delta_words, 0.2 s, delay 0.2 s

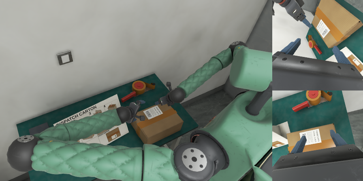R 230 1154 918, -25 85 47, 88 0 48, 82. L 70 1092 789, 46 64 61, -39 77 -51, 110. Base. Camera 1375, 4 75 65, 100 -5 0

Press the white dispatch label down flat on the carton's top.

R right 70 up 56 away 41 tipaway 0 open 28 L right 2 away 3 tipaway 0 B500500501
